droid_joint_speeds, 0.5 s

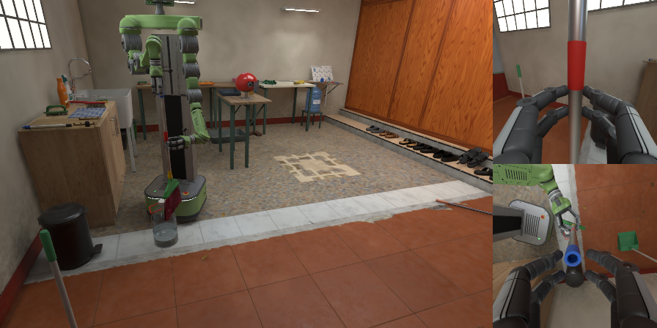R joints -39 28 66 20 63 -152 84, 503 138 1097, 1 -1 -100, 95 31 0, 34, tips 18 -25 147, 18 25 147, -18 23 146, -18 -23 146. L joints 30 8 -2 38 129 -96 -17, 491 156 786, 71 -71 0, -71 -71 0, 17, tips 18 17 146, 18 -16 146, -18 -16 146, -18 17 146. Torso joints 772. Base. Camera 2040 807 1347, -92 -9 -39, -11 99 2

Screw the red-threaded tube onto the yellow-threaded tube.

[0.19, -0.41, 0.13, 0.29, 0.09, 0.43, -0.31, 0.73, 0.000, 0.000, 0.000, 0.000, 0.000, 0.000, 0.000, 0.000, 0.000, 0.000, -0.002, -0.001, 0.00, 0.00, 0.00, 0.00, 0.00, 0.00, -0.01, 0.99, 0.000, 0.000, 0.000, 0.000, 0.000, 0.000, 0.000, 0.000, 0.000, 0.000, 0.000, 0.000, 0.001, 0.000, 0.000, 0.000]
